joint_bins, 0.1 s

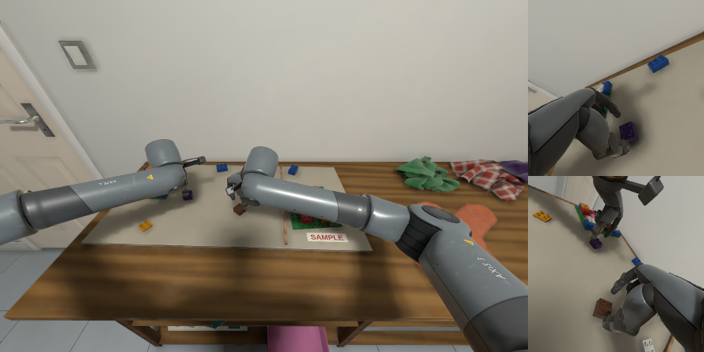R joints 67 31 -65 102 49 -67 45, 573 107 64, 0 0 -100, 78 63 0, 26, tips 17 17 124, 26 76 126, 6 44 75, -13 40 66. L joints 59 78 -66 111 49 -73 86, 626 318 64, 0 0 -100, -86 -51 0, 27, tips 17 -16 124, 26 -76 125, 6 -44 75, -13 -40 67. Torso joints 537. Base. Head 3 38. Camera 137 4 505, 79 4 -61, 5 -100 0

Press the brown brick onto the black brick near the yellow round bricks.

127 128 127 128 127 129 128 71 128 128 128 128 128 128 128 128 128 128 128 128 128 128 128 128 128 128 128 71 128 128 128 128 128 128 128 128 128 128 128 128 128 128 128 128 128 128
